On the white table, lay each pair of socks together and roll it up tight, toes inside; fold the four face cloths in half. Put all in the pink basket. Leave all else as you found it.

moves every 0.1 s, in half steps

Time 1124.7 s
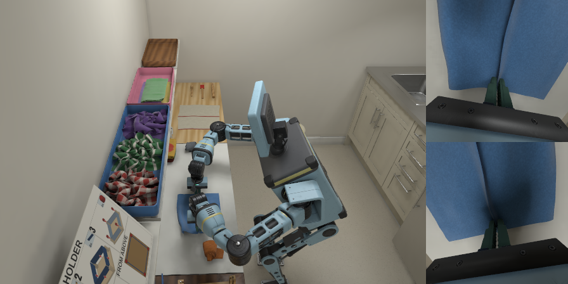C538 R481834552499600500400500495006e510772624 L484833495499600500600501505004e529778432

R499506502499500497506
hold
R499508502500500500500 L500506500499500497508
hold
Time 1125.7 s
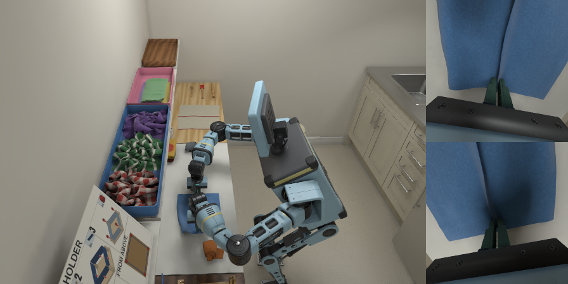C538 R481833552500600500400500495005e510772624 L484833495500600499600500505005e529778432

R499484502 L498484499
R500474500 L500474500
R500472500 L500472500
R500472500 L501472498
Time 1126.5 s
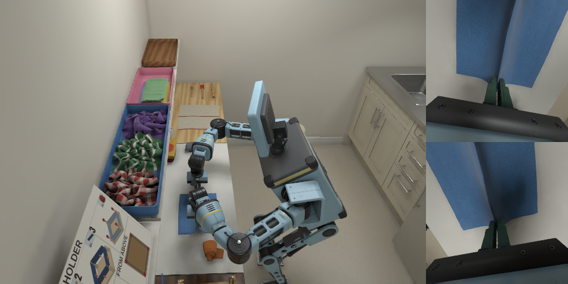C538 R481823552499600500400499496005e510767625 L485822495499600500600501505005e528774431

R502472501501500503500 L503474499501500503500
R504472502500500504500 L502474501501500503500
R504472500 L502472501500500504500
R503472499501500503500e501478503 L504472502
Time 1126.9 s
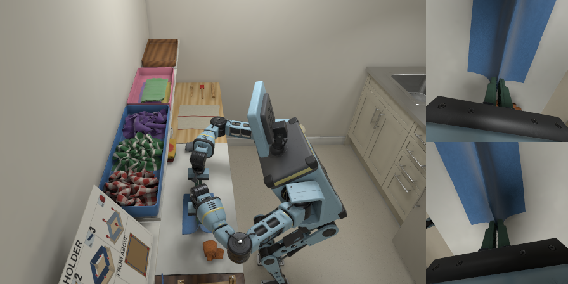C538 R482816552496600500400496496005e510764626 L485816495496600500600504505005e529771430

R503474499501500503500 L503472499499500502500
R503474499 L503474499499500502500
R504472502499500502500 L502474501500500504500
R504472500500500504500 L502472501500500504500e503482495
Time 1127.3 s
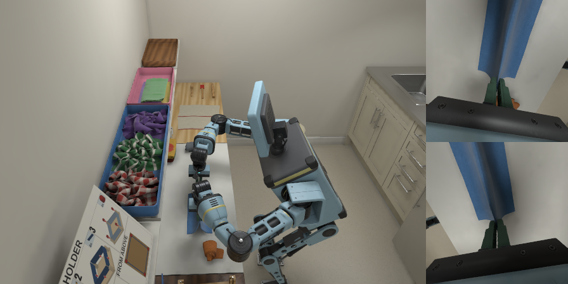C538 R483810552495600500400495496005e510760626 L486810495494600500600506505005e528769430

R504472500500500504500 L504472500500500504500e503480495
R504472500500500504500 L504474500500500504500
R506474501499500506500 L505476498500500504500
R507474499499500506500 L506474501499500506500
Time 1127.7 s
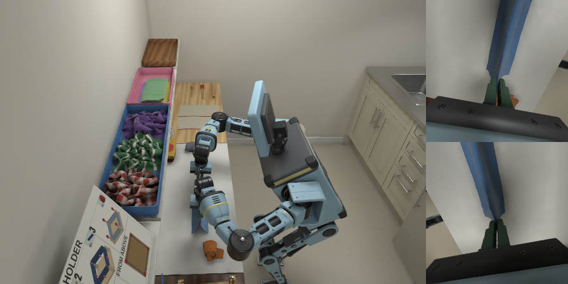C538 R484804552490600500401490496005e511756627 L487804495491600500599509505005e529765429

R507474499500500504500 L506474501499500506500
R507472499502500505500 L506472501500500504500
R506472501501500507500 L507472499500500504500
R506474501499500506500 L507474499499500506500
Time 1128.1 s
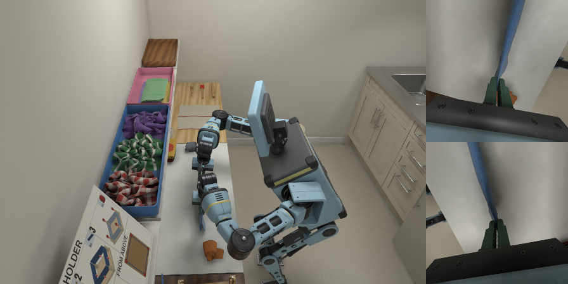C538 R485799552486599500401486496005e511753628 L488798495486599499599514505005e529762428

R506474501500500504500 L506474501501500507500
R507474499500500504500 L506472501502500505500
R507472499499500506500 L506472501500500504500
R506474501499500506500 L506474501499500506500
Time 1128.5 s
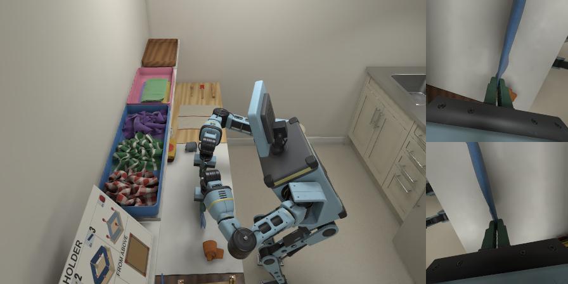C538 R487793552482598499402482496005e512750629 L490792495482598499598518505005e530760428

R504480500500500504500 L504480500
R504486500501500503500 L503486499
hold
L500498500499500502500
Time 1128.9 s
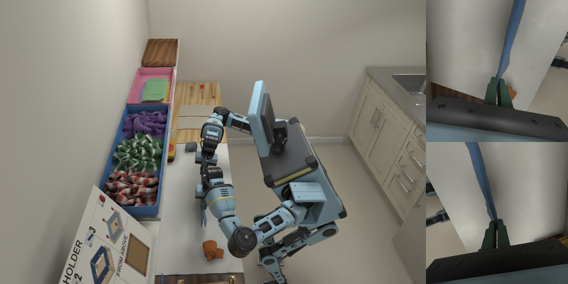C538 R488789552480598499402480496005e512749629 L491789495480598499598520505005e530758428

hold
hold
hold
hold
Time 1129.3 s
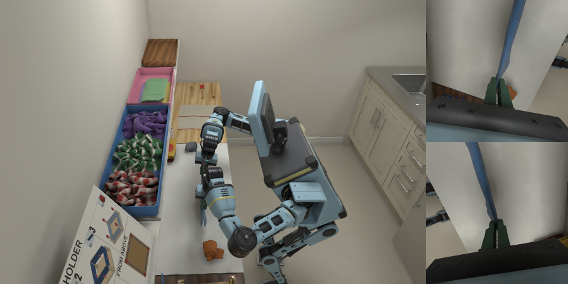C538 R488790552480598499402480496005e512749629 L490789495479598499598521505005e530758428

hold
hold
hold
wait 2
R500496500 L500498500
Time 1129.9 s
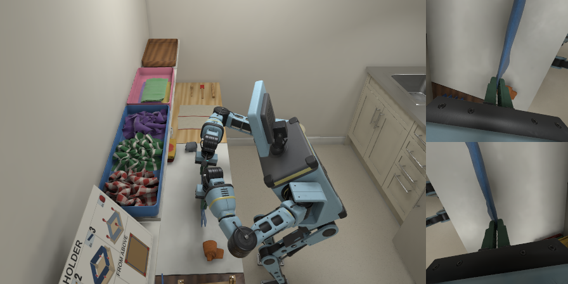C538 R488790552480598499402480496005e512749629 L490789495480598499598521505005e530758428

R500488500e499498497 L500488500e499498502
R500476500e499498497 L499476502502500501500e500494504
R500466500499500502500e501494494 L499466502e500488504
R500458500e501486494 L500458500e501478507
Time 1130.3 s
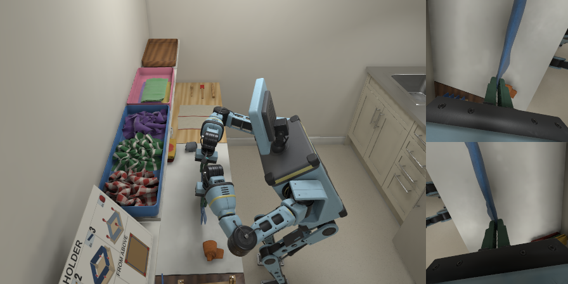C538 R488784552479598499402479496005e512747628 L490784495479598500598521505005e530756428

R500452500502500501500e500480491 L500450500499500502500e500474509
R498444499e502468492 L500442500e502464508
R500450500e505466496 L500450500e503464506
R500454500e505466498 L500456500e504462505
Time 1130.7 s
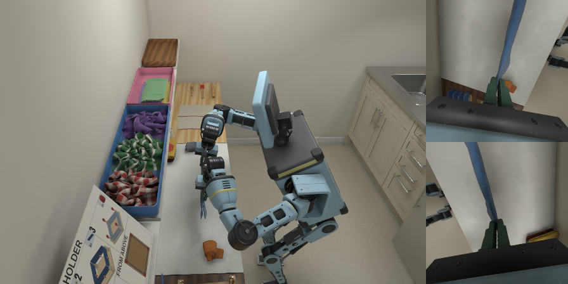C538 R488773552479598499402479496005e512741626 L491773495478598499597522505005e530749430

R499456502499500502500e505466498 L500456500e504464505
R500460500e505468498 L500460500e504466505
R500464500e506470497 L500464500e505466503
R500464500e506470497 L500464500499500502500e507466504
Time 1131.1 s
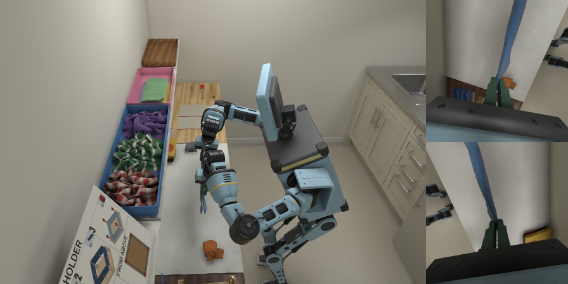C538 R488764552478598499403478496005e514734626 L491764495479598499598521505005e531742431

R500458500e509464496 L500458500e509462505
R502456501e511458497 L500454500e512458504
R502454501e514456496 L502452501e512454504
R500454500501500503500e514456496 L502454501e513454505
